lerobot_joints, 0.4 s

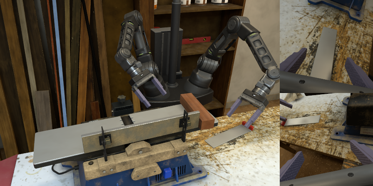R joints 22 -36 -9 141 29 52 101, 364 -255 152, 58 46 -67, 51 -85 -13, 110. L joints -21 23 -30 104 45 58 69, 543 90 80, 17 -70 -70, -97 -24 0, 92. Torso joints 536. Camera 1299 -598 730, -84 24 -48, 28 96 -1
{"right_j1.pos": 22.0, "right_j2.pos": -35.6, "right_j3.pos": -9.1, "right_j4.pos": 140.9, "right_j5.pos": 29.4, "right_j6.pos": 51.9, "right_j7.pos": 101.1, "right_grip.pos": 100, "left_j1.pos": -20.6, "left_j2.pos": 22.9, "left_j3.pos": -30.3, "left_j4.pos": 103.6, "left_j5.pos": 45.4, "left_j6.pos": 57.9, "left_j7.pos": 69.4, "left_grip.pos": 84, "t1.pos": 535.6}

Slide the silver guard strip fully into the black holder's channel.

{"right_j1.pos": 22.0, "right_j2.pos": -35.5, "right_j3.pos": -9.1, "right_j4.pos": 140.8, "right_j5.pos": 29.4, "right_j6.pos": 51.9, "right_j7.pos": 101.1, "right_grip.pos": 100, "left_j1.pos": -20.2, "left_j2.pos": 24.0, "left_j3.pos": -29.9, "left_j4.pos": 102.5, "left_j5.pos": 45.5, "left_j6.pos": 58.6, "left_j7.pos": 69.1, "left_grip.pos": 81, "t1.pos": 535.6}
